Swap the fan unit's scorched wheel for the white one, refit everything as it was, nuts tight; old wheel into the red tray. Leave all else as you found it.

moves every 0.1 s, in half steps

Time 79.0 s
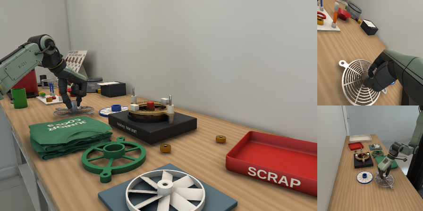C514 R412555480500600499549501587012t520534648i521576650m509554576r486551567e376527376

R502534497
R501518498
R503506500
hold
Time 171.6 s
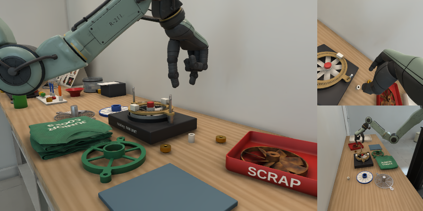C514 R521523412499600500576500565030t520521649i520586650m508553589r486548580e429509371

R528568468t500510500i500495500
R509590492t500503499i500492499m500500499r500500499
R498596503i500498500m500500501r500499500
R496588505t500502500m500500501r500499500
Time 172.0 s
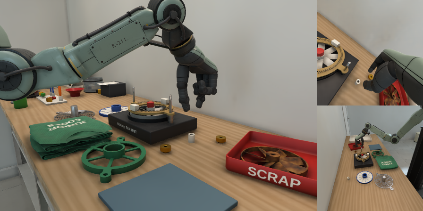C514 R525541408499600500576501565019t519528648i520580650m508552589r486548579e426512368

R496568502t501506499i501496499m500500499r500500499
R499544502t501513498i502487497m500500496r500500497
R499520502t500500501i500501500m499500500r500501500
Rt499497501i499506501m500500502
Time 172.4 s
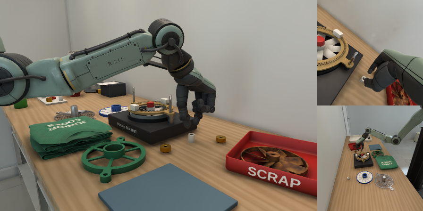C514 R525552408500600500576500565008t520536647i522573649m508552587r486548578e423514368

R500500500
Rr500500501
R500502500t500499500
R498516499
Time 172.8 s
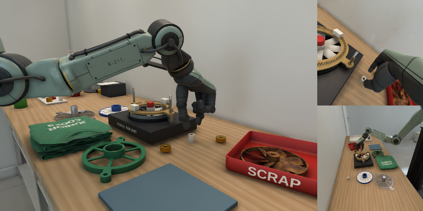C514 R525552408500600500576500565017t519531649i521581650m508552590r486549580e423514368

R498532499
R498538499
R498536499
R499528502
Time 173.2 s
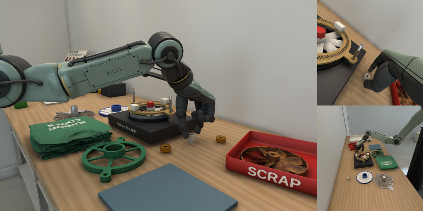C514 R524559408500600500576500565017t519531649i520581650m508552590r486549580e421515368

R499520502
hold
hold
hold
Rt500504500i500497500
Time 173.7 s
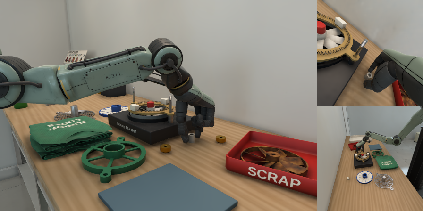C514 R524562408500600500576500565017t519531649i520581650m508552590r486549580e421515368

Rt500505500i500496500
Rt500505500i500496500
Rt500504500i500495500
Rt500504500i500496500
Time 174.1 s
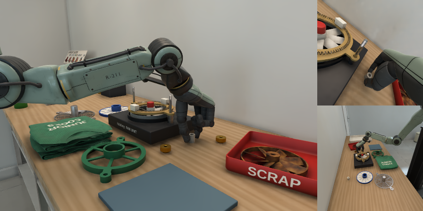C514 R524562408500600500576500565010t520536649i521577650m508552590r486549580e421515368

Rt500504500i501495500
Rt500504500i501495500
Rt500502499i500498499m500500499
Rt500506498i500495498m500500497r500500497
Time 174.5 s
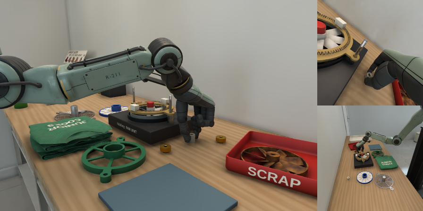C514 R524562408500600500576500565006t520538649i521574651m508552590r486549580e421515368

Rt501507498i501493498m500499496r500500496
R500492500t500507498i501493498m500500496
R500474500m500500496r500500497
R500448500t500507498i501493498m500500496r500500497
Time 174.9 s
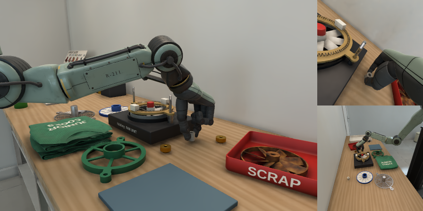C514 R524559408500600500576500565005t520539648i521573650m508553585r487549576e421515368

R500422500m500500496r500500497
R500406500m500500496r500501497
R501396498m500500496r500501497
R500392500
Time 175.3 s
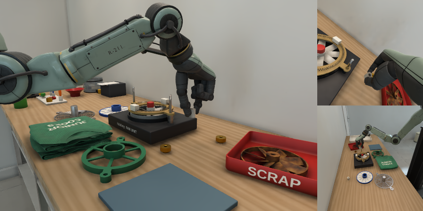C514 R524543408500600500576500565005t520539648i521573650m508553580r486549572e425513368

R499392502m500500497r500501497
R484410518
R455442544m500501498r500501498
R439480558
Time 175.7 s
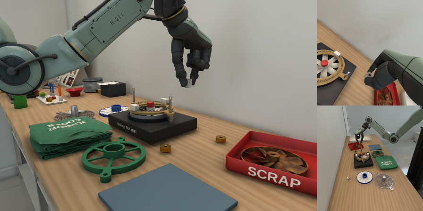C514 R519521412500600500576500564005t520539648i521573650m508553577r486551569e429510372

R439510558m500501499r500501499
R454524542
R480528519
R496522505
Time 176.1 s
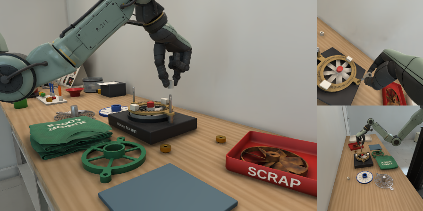C514 R510524421501600500576500564005t520539648i521573650m508554576r486551568e421514375

R500512500
hold
hold
R500506500
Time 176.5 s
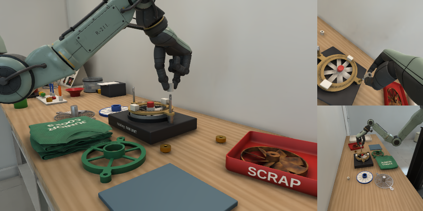C514 R509526421500600500576500565005t520539648i521573650m508554576r486551568e421514374

R501514498
R500518497
R498518499
R499518502
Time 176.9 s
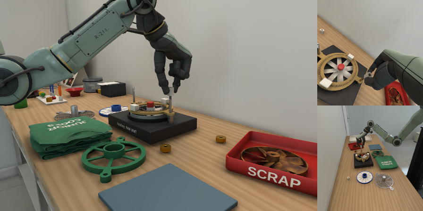C514 R509530421500600500576500565005t520539648i521573650m508554576r486551568e419515374

R499516502
hold
hold
hold
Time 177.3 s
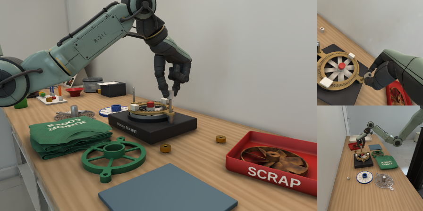C514 R509532421500600500576500565005t520539648i521573650m508554576r486551568e418516373

R500518500
R500536500
R500544500
R500542500
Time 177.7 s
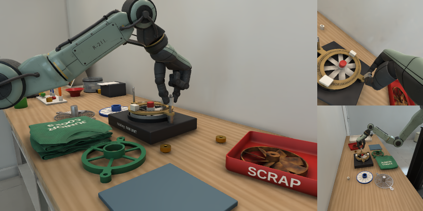C514 R509538421500600500576500565005t520539648i521573650m508554576r486551568e416517373

R500532500
R500520500
hold
R500502500
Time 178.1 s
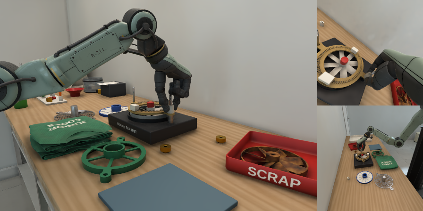C514 R509543421500600500576500565005t520539648i521573650m508554576r486551568e414518372

hold
hold
R500502500t500505499i501495499
Rt500502500i500498500
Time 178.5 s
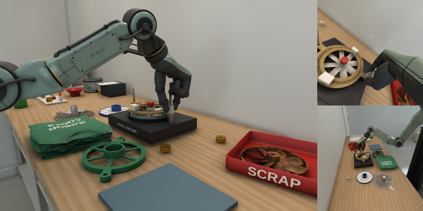C514 R510543421500600500576500565005t520539648i521573650m508554576r486551568e414518372

Rt500499500i500501500
hold
Rt500499500i500501500
Rt500499500i500501500
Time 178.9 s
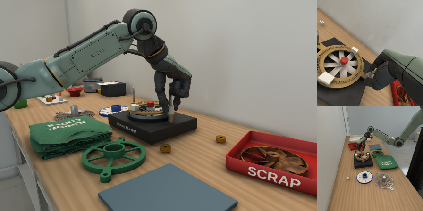C514 R510543421500600500576500565008t520538648i521574650m508554576r486551568e414518372

Rt500497500i499503500
R500496500t500494500i499506500m500499503r500499503
R500486500i499506500m500500505r500498507
R500474500t500496500m500499509r500497508
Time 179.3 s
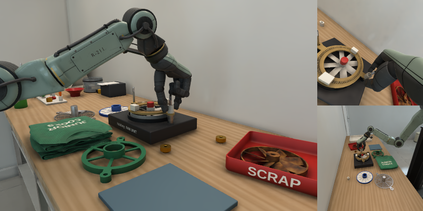C514 R509542421500600500576500565015t520533649i520580650m508553579r487550571e415518372

R500452500r500498507
R499432502m499501505r500499505
R499418512m500500503
R493418528m500500503r500500502
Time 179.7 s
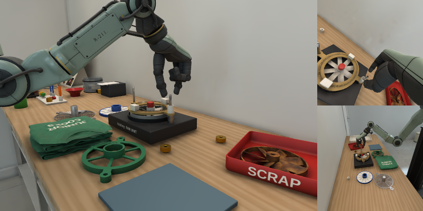C514 R509531421500600500576500564017t520531648i520582650m508553586r487548578e419515374

R485446557
R477480587m500500502
R473498599m500500502
R472500600
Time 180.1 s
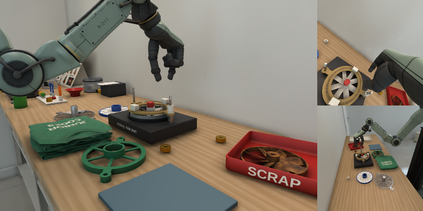C514 R504521438500600500576500565017t519531648i520582650m508552589r487548579e421512383

R473500599
R473500599
R473500599
R473500599
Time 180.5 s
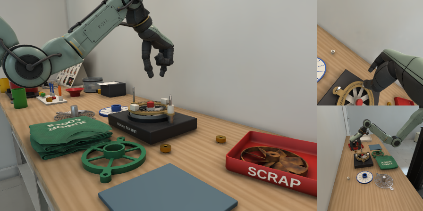C514 R498521460500600499576501564017t520531648i520582650m508552589r487548579e419509394

R473498599
R472500597
R474500597
R474500597
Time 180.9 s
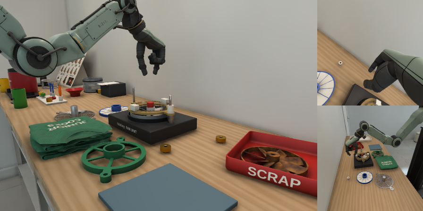C514 R491521482500600499576501565017t520531648i520582650m508552589r487548579e418504406

R473498599
R473502599
R474518594
R477538584
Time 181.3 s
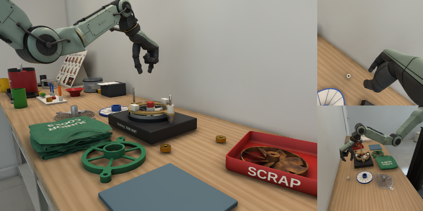C514 R485523504500600499576501565017t520531648i520582650m508552589r487548579e416496418

R482564562
R490584538503500500500
R496594518
R500590503
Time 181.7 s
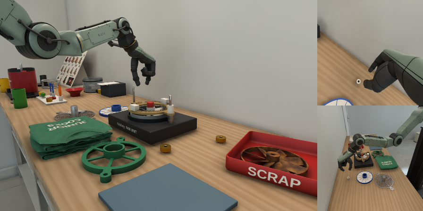C514 R481540514499600499576501565017t520531648i520582650m508552589r487548580e414494421

R501572496
R501548496
R502524497
R501506498
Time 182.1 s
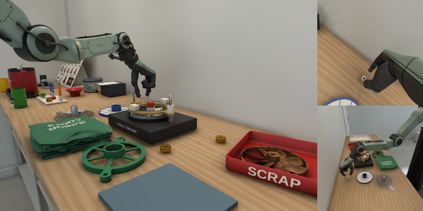C514 R482551514500600500576500565017t520531648i520582650m508552589r487548580e413495420

hold
hold
R500516500
R502532501
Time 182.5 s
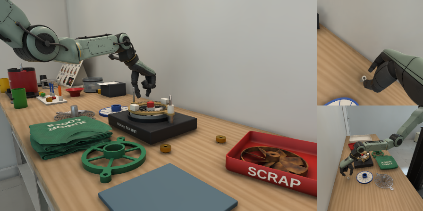C514 R482553514500600500576500565017t520531648i520582650m508552589r487548580e413496420

R502540501
R501536498
R500528497
R500520500
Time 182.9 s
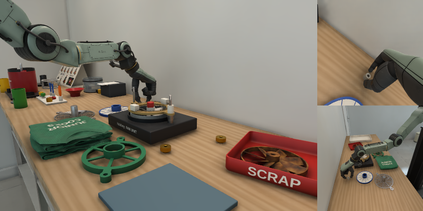C514 R482560514499600500576500565017t520531648i520582650m508552589r487548580e413495420

hold
R500502500
hold
hold
Rt500501500i500498500
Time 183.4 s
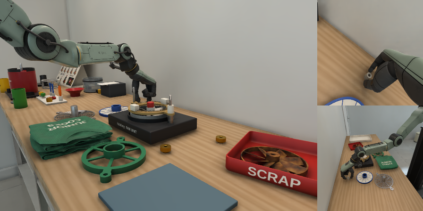C514 R482562514500600500576500565017t520531648i520582650m508552589r487548580e414495420

Rt500504500i501495500
Ri501495500
Rt500504500i501494500
Rt500504500i500495500
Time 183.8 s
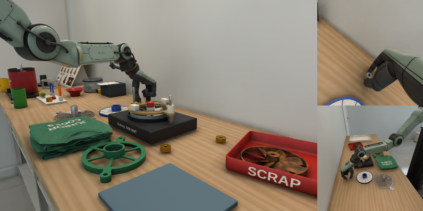C514 R482562514500600500576500565011t520535648i521576650m508552590r487548580e414495420

Ri500495500
Rt500503500i501495500
Rt500499500i500499500
Rt500504499i501496498m500500499r500500499
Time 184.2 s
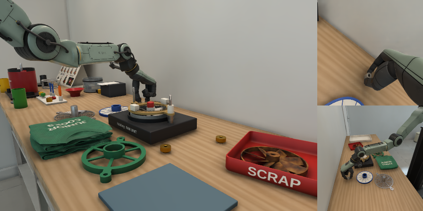C514 R482561514500600500576500565007t520536649i521572651m508553590r487548579e414495420

Rt501508498i501493497m500499496r500500496
R500498500
R500484500t500507498m500500496r500500496
R500466500m500500496r500500497
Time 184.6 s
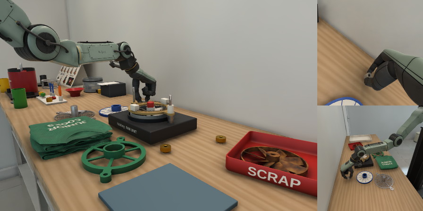C514 R482559514500600500576500565005t520538648i522571650m508552585r487548575e413495420

R498440499m500500496r500500497
R500418500m500500496r500501497
R500404500
R501396498m500500496r500501497
